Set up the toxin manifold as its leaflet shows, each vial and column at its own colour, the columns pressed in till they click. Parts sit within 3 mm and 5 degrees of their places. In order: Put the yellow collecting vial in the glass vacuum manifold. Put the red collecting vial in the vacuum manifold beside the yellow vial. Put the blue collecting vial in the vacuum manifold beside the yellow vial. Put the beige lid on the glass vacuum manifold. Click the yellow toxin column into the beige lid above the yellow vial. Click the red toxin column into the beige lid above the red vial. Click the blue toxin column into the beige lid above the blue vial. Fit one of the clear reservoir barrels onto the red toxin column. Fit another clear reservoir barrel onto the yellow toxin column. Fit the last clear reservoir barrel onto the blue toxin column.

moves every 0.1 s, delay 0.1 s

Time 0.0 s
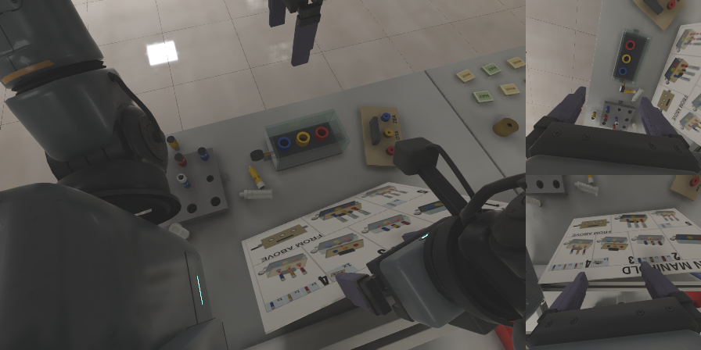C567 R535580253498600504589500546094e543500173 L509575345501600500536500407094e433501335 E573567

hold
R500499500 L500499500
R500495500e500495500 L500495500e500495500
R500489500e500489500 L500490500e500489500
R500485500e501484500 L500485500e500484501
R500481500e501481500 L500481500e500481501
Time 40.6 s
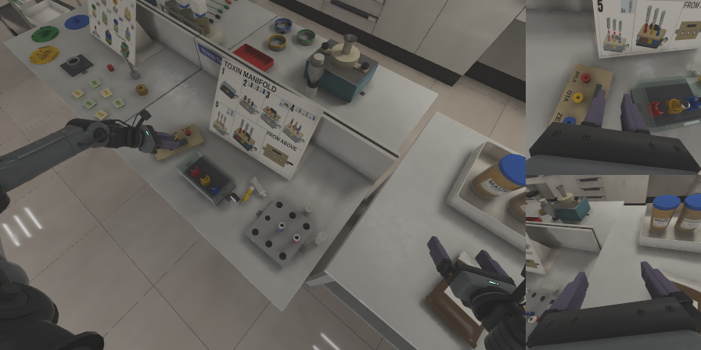C563 R605642278524558578596500470094e615571156 L411688384560571537553500415030e364597291 E529563

L485513514500504501500
L490510509500502501500
L493507505
L496504503
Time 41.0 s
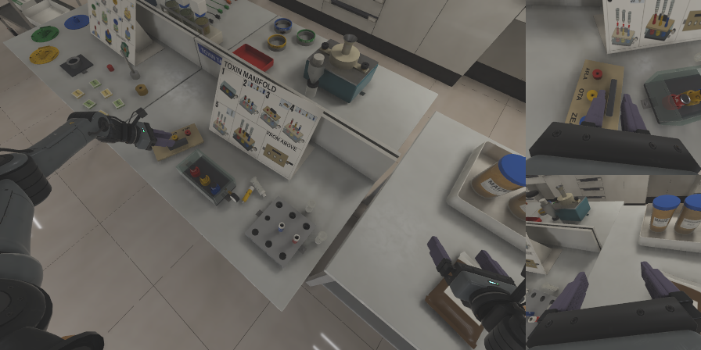C563 R606642278524558578596500470094e615571156 L405693389562570534548500412030e376602299 E529563

hold
hold
hold
L499500500500501500500
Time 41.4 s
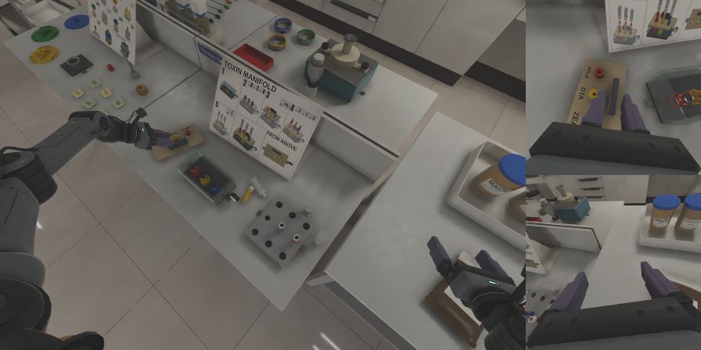C563 R606642278524558578596500470094e615571156 L405694390562571534548500412030e378603301 E529563

hold
L500500500500500500500
hold
hold
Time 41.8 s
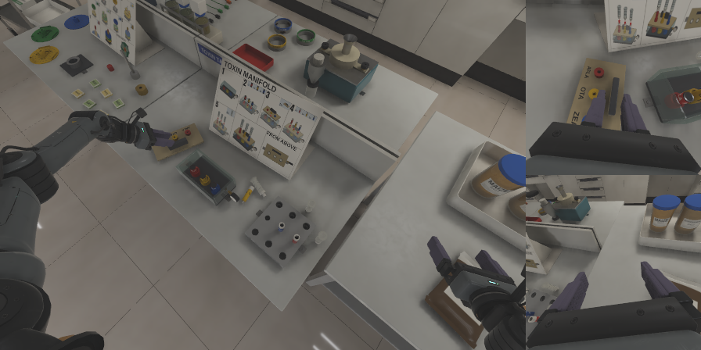C563 R606642278524558578596500470094e615571156 L404694390562571533547500412030e378603301 E529563

L504506501
L509512502500499500500
L512517503
L511520505
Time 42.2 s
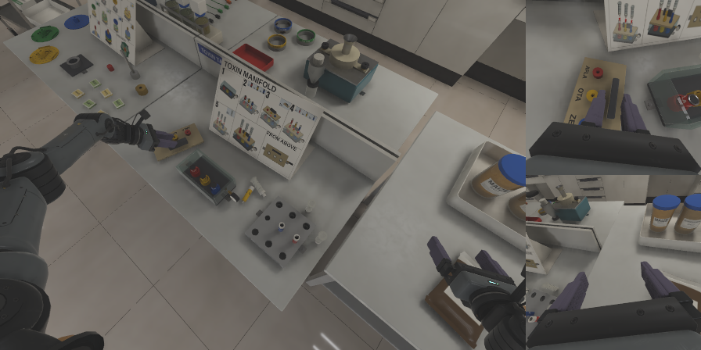C563 R606642278524558578596500470094e615571156 L407697390562571534548500412030e380605302 E529563

L509516505
L507511504
hold
hold
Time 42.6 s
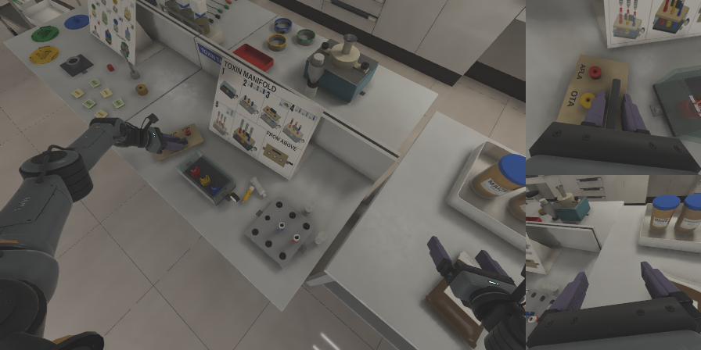C563 R606642278524558578596500470094e615571156 L410703392562571534548500412030e391609306 E529563

hold
L500501500500500500470
hold
hold
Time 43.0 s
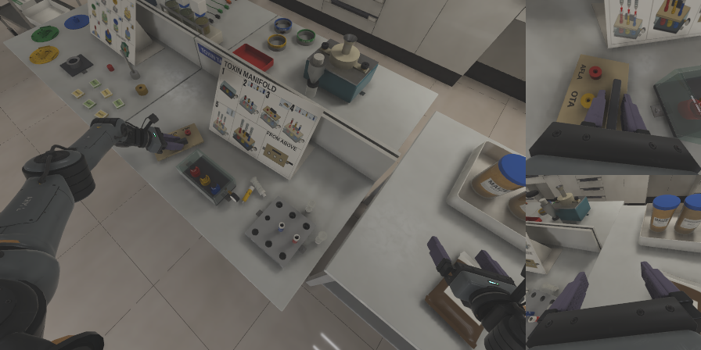C563 R606642278524558578596500470094e615571156 L410703392562571534548500412030e392610306 E529563

hold
L500500500
hold
hold
hold
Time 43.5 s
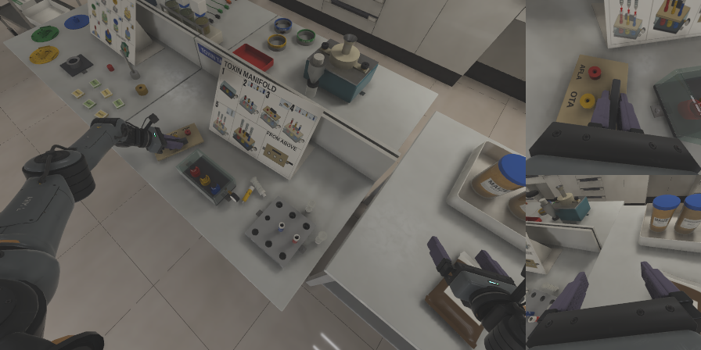C563 R606642278524558578596500470094e615571156 L410703392562571534548500412018e392610306 E529563

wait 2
L501492499500499500500
L502483498500498500500
L503473500500495500500
L507468499501491500500e453485474
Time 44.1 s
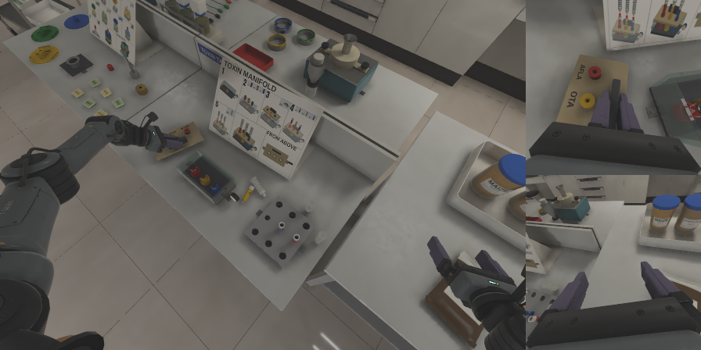C563 R606642278524558578596500470094e615571156 L411699391561571535550500414018e385608304 E529563

L510466497501489500500e457481475
L514465495501487499500e465478478
L519465495501484499500e472476483
L520474493500483499500
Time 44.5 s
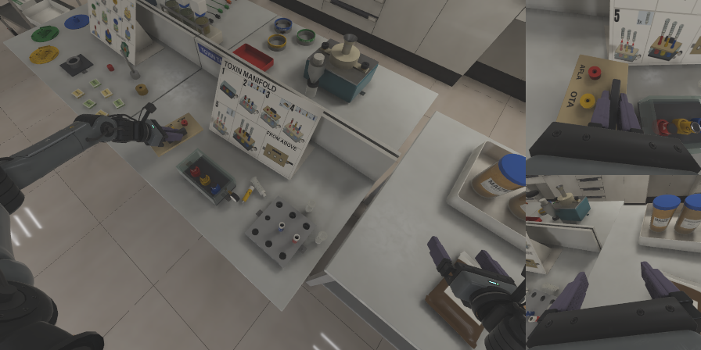C563 R606641278524558578596500470094e615571156 L416684390552571547566500425018e367600293 E529563

L520483493500483499500
L519491493501483499500
L518496493501483500500
L516500492500482500500
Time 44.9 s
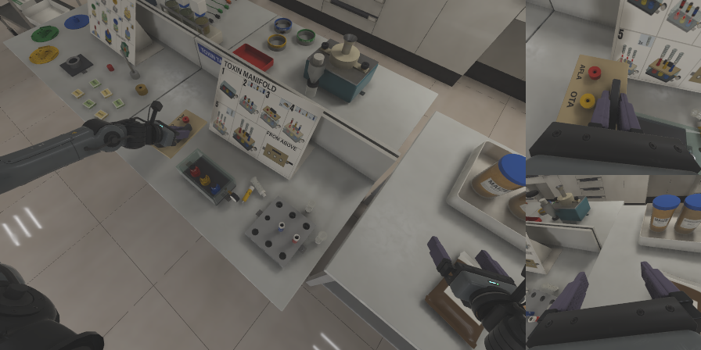C563 R606642278524558578596500470094e615571156 L424678387538571559584500446018e361594289 E529563

L517501493500482500500
L517501492500483500500
L516501492500482500500
L516501493501482500500
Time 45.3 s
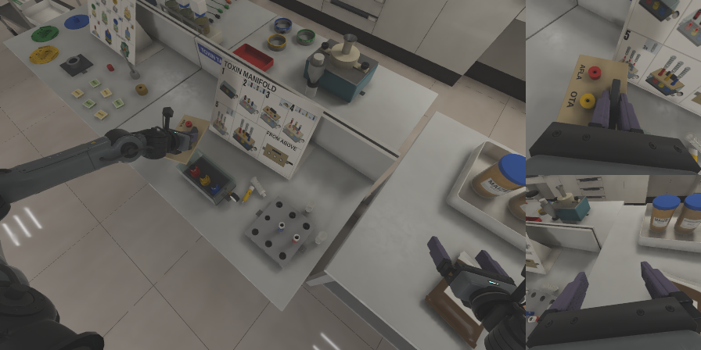C563 R606642278524558578596500470094e615571156 L431679383521571567596500471018e363599288 E529563

L517501492501483500500
L516501491500483500500
L515501492500482500500
L516501492500482501500
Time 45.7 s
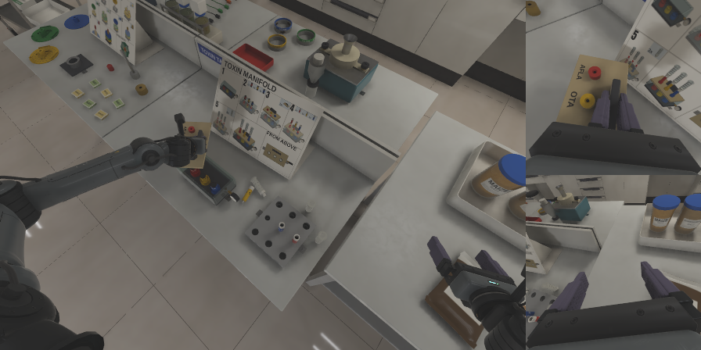C563 R606642278524558578596500470094e615571156 L438679379502571571600499498018e369609289 E529563

L517502491500482501500
L517501491500482500500
L516501490500482500500
L516501490500483500500
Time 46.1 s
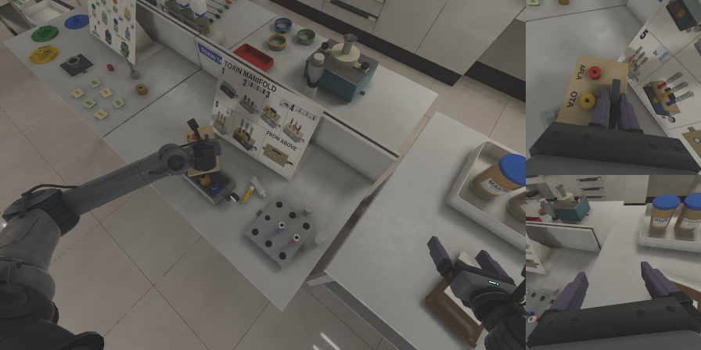C563 R606642278524558578596500470094e615571156 L446680375482571568597500526018e381621290 E529563

L516501490500483500500
L516501490500482501500
L517501489500482501500
L518501489500482500500
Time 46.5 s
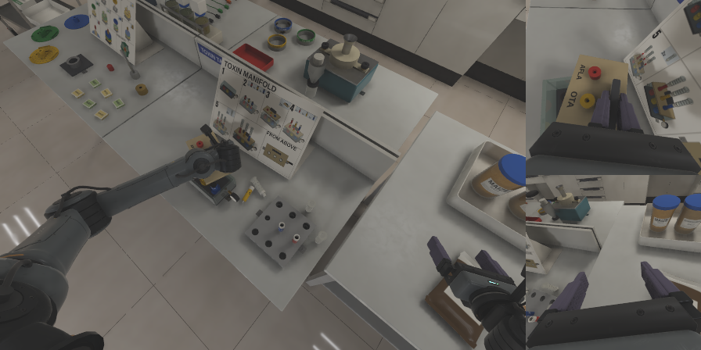C563 R606642278524558578596500470094e615571156 L453681371464571561586500551018e394628292 E529563

L516501489500483500500
L515501491500485500500
L512500492500488501500
L509500495500492501500
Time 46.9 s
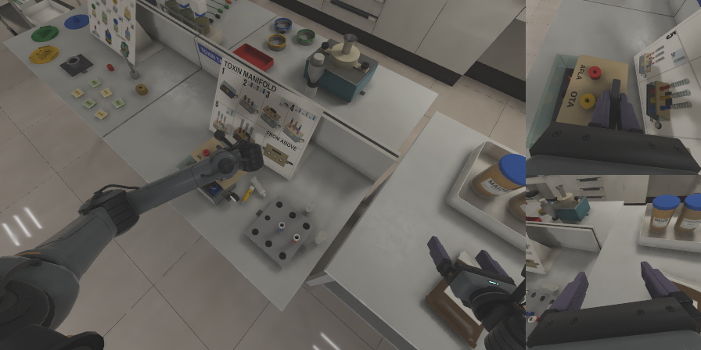C563 R606642278524558578596500470094e615571156 L460682366450571550571500571018e408632294 E529563

L505500497500495500500
L502500498500497500500
hold
hold
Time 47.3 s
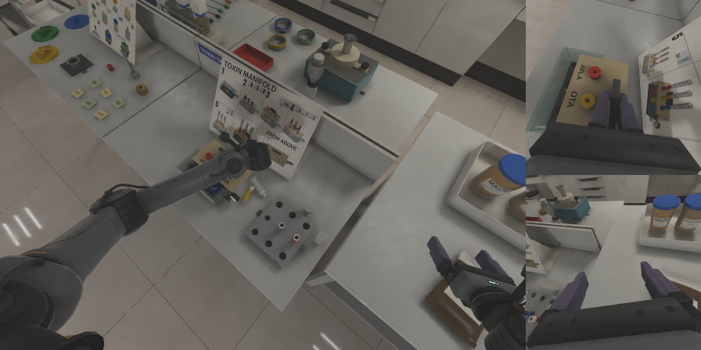C563 R606642278524558578596500470094e615571156 L462682365447571546565500576018e413632295 E529563

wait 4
L493499498
L484500496
L474501493
L469501492
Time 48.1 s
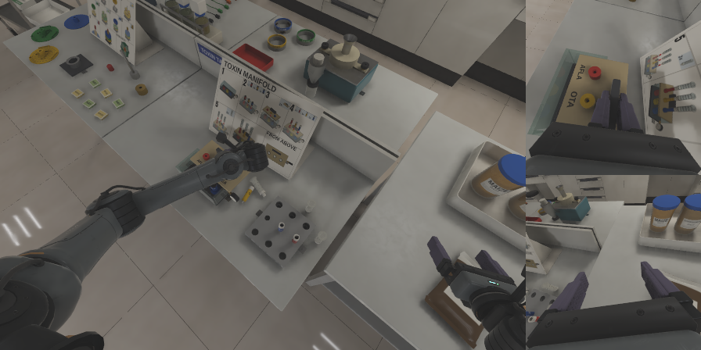C563 R606642278524558578596500470094e615571156 L458682364447571546565500576018e410633294 E529563

L471501493
L477502494
L487505496
L494508498
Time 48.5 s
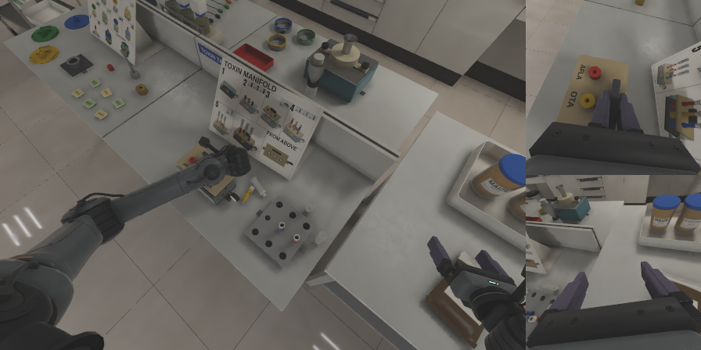C563 R606642278524558578596500470094e615571156 L446683361447571546566500576018e399632289 E529563

L498509500
L499508500
L500504500
hold
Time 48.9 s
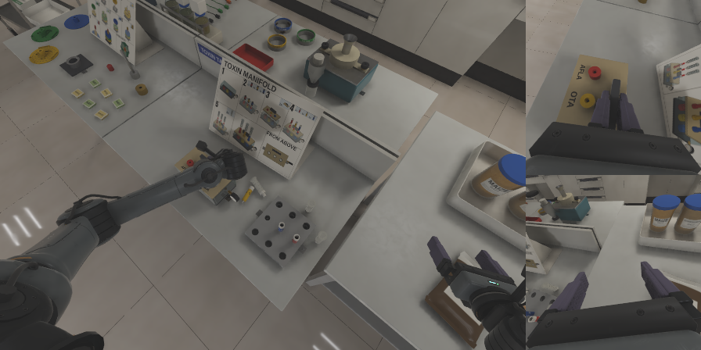C563 R606642278524558578596500470094e615571156 L444687360447571546565500576018e398632289 E529563

hold
L500501500500500500514
hold
hold
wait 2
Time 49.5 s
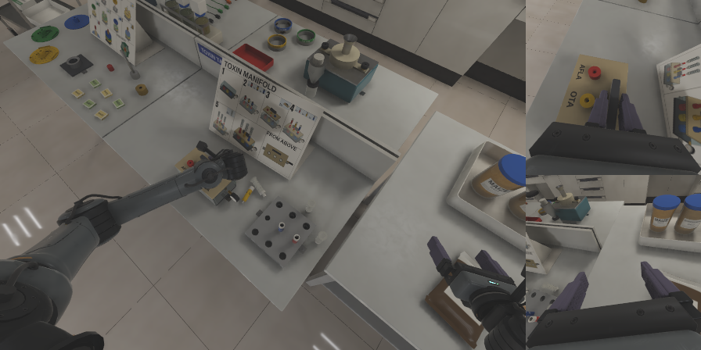C563 R606642278524558578596500470094e615571156 L445687360446571546565500576030e398633289 E529563

hold
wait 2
L502492498
L504484496499501500511
L509481495496505499500
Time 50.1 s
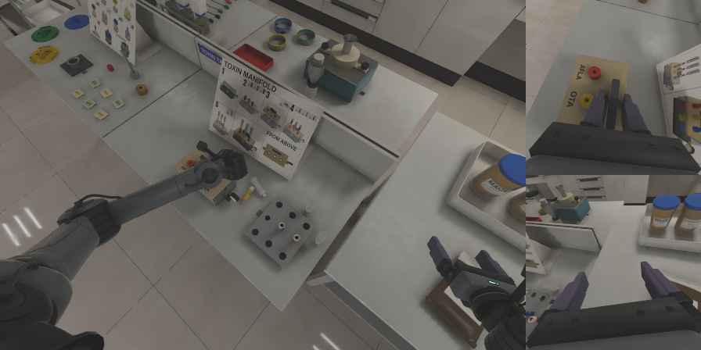C563 R606642278524558578596500470094e615571156 L445686360446571546565500576032e398633289 E529563

L512484493493509499500
L514490493492512499500
L514495493491514499500
L514498493490515498500e505511485
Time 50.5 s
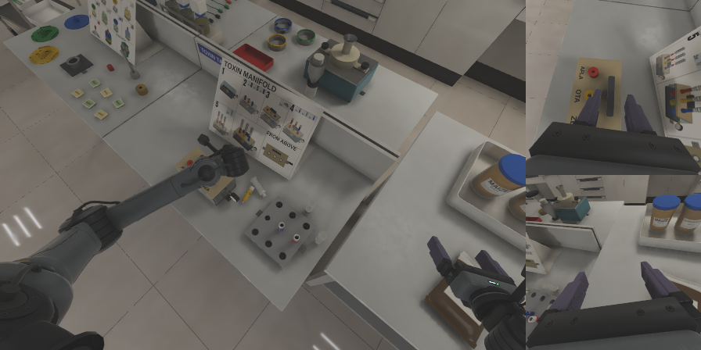C563 R606642278524558578596500470094e615571156 L450679357453575546574505567043e398635285 E529563

L514499493489515498500
L513500493490514498500
L514502492490514498500
L514504492490515499500
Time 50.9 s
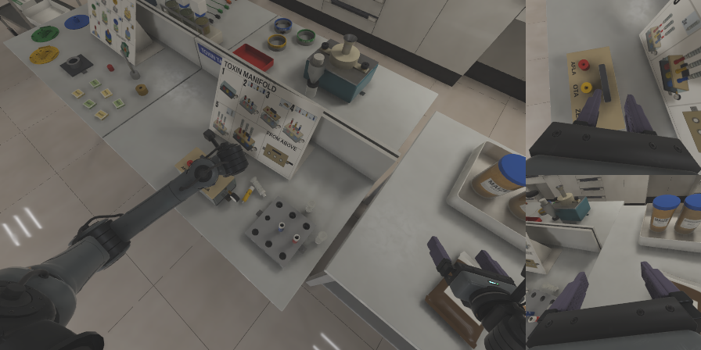C563 R606642278524558578596500470094e615571156 L456679354466584542587512547043e403641277 E529563

L514505492490515499500
L513505492490514498500
L513506491490514498500
L514506491490514498500
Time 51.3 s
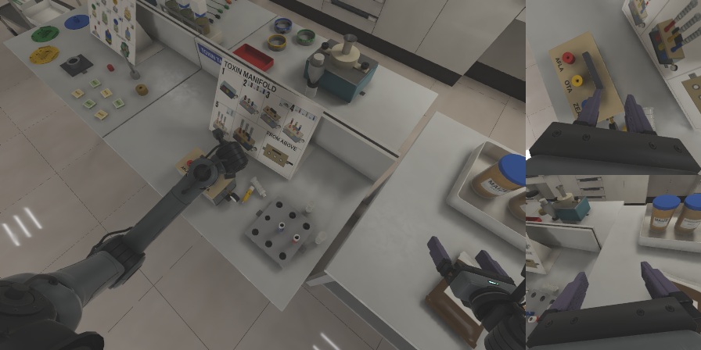C563 R606642278524558578596500470094e615571156 L462681351477591535596515524043e411647270 E529563

L514505491489514498500
L514505492489515498500
L513505492490515498500
L513505491490514499500
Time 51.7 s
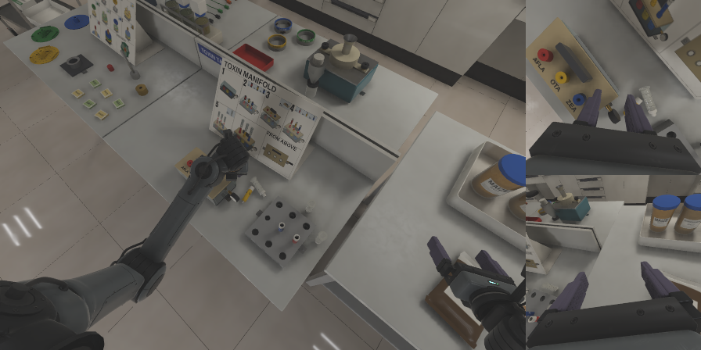C563 R606642278524558578596500470094e615571156 L468683347486596524599514499043e424650263 E529563

L513505491490514499500
L513504491490514498500
L513505491490514498500
L513506491490515498500
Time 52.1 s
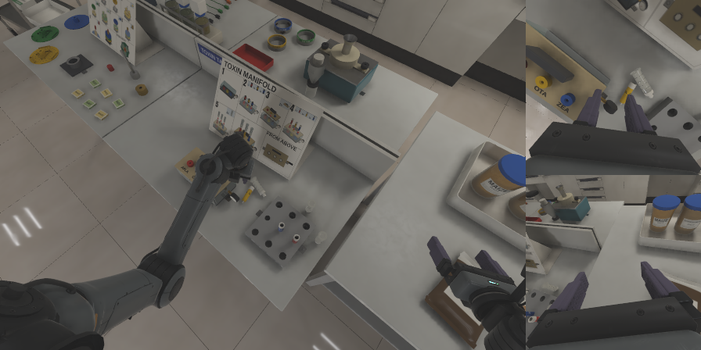C563 R606642278524558578596500470094e615571156 L474685343493599511597510476043e436651261 E529563

L512509491490514499500
L510516492491512499500
L507522495494509499500
L504523497497505499500
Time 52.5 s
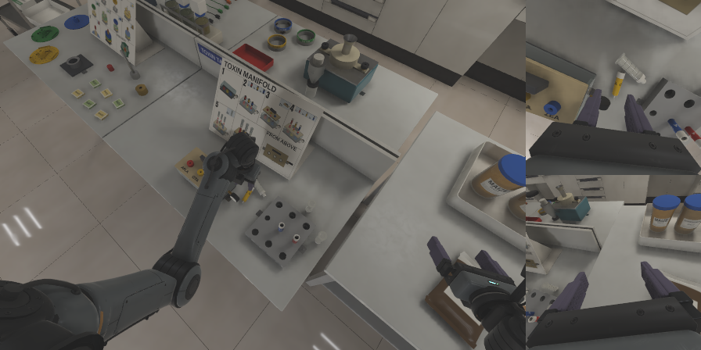C563 R606642278524558578596500470094e615571156 L479690339496600497589502455043e445649261 E529563

L502519499499502500500
L500514500
L499509500
L500505500
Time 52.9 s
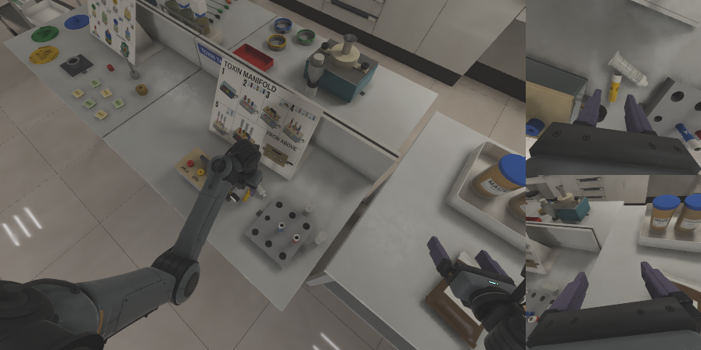C563 R606642278524558578596500470094e615571156 L480699338496600494587501451043e444649262 E529563

hold
L500501500
hold
L500500500
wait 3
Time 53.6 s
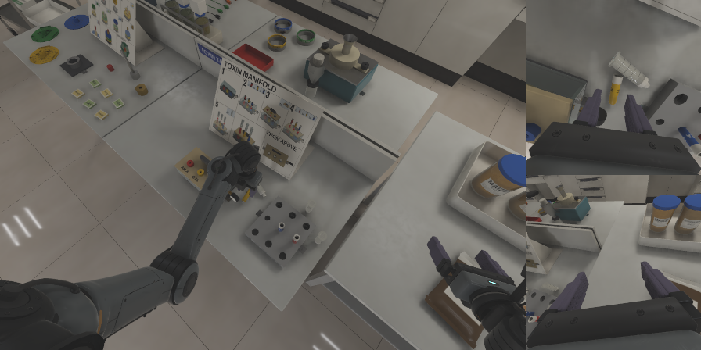C563 R606642278524558578596500470094e615571156 L480700338496600495587501451043e443649262 E529563

L501506499499501500494
L502512499
L501516499
L499517499
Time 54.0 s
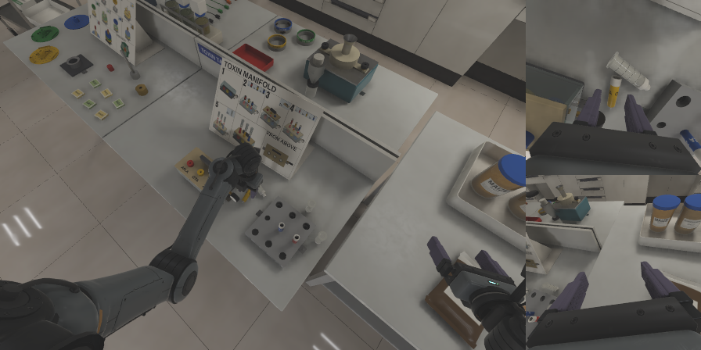C563 R606642278524558578596500470094e615571156 L481704338496600494587500450043e443649263 E529563

L498515499500500499500
L500511499
L500506500
L500502500
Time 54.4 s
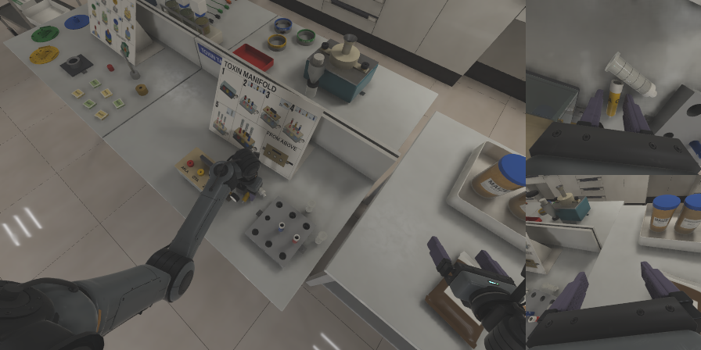C563 R606642278524558578596500470094e615571156 L480709337497600493587499450037e440649264 E529563

L500500500500500500463
hold
hold
L500500500
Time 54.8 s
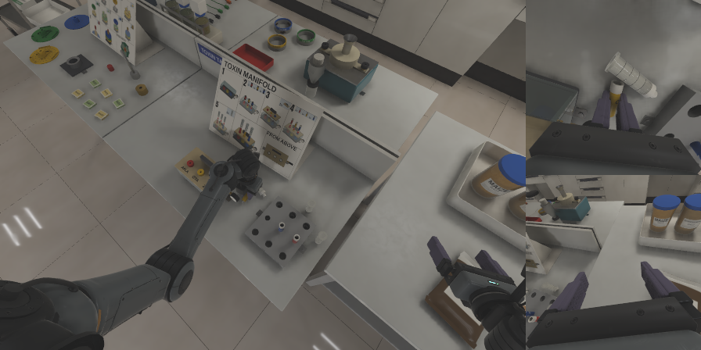C563 R606642278524558578596500470094e615571156 L480710337497600494587500450016e440649264 E529563

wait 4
L501491502
L503481505
L508473514
L511469521501500499500
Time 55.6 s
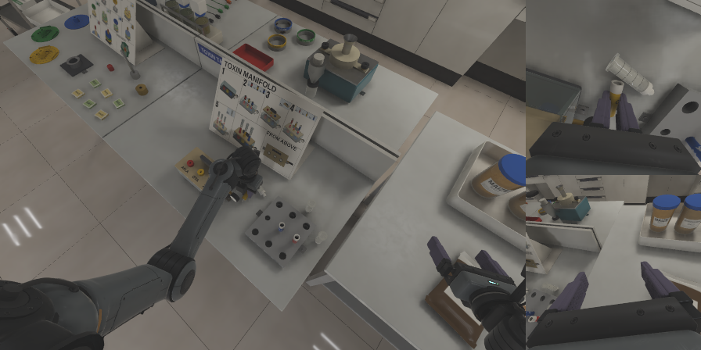C563 R606642278524558578596500470094e615571156 L481705338497600494587499450015e442649264 E529563

L507470523506501496500
L500474518510501493500
L493481511513501491500
L490486507515502490500e492508481
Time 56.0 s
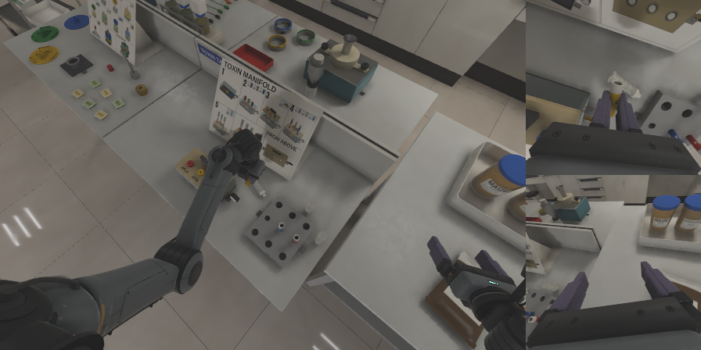C563 R606642278524558578596500470094e615571156 L483693347503600502586499449015e446647267 E529563

L488489505515502490500
L488489505515502489500
L488488504515502489500e481507481
L487488504515502489500
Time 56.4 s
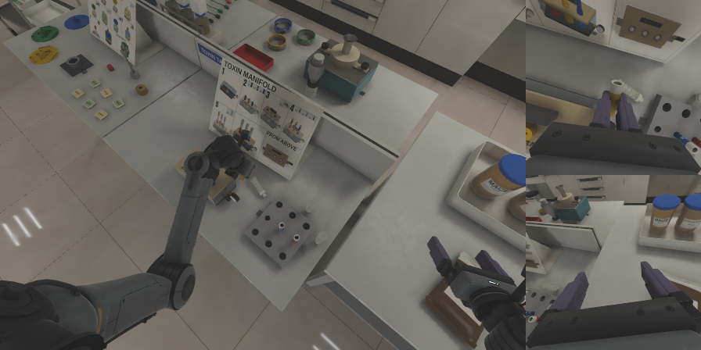C563 R606642278524558578596500470094e615571156 L479687350519595524584497446015e441651258 E529563

L486488505515502489500e463506485
L487488504515502489500e457504483
L488487504515502489500
L488487504515502489500e460499478
